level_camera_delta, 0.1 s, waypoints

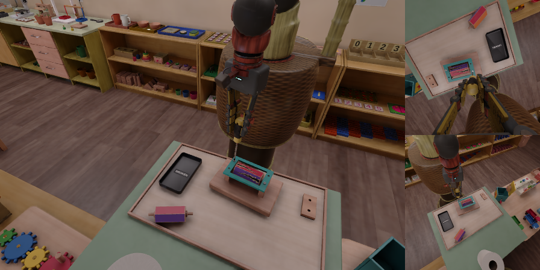R 99 381 481, 0 100 0, -72 0 69, 24. Camera 1312, 0 65 76, 100 0 0

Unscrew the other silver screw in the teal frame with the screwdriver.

R500500499500500500491
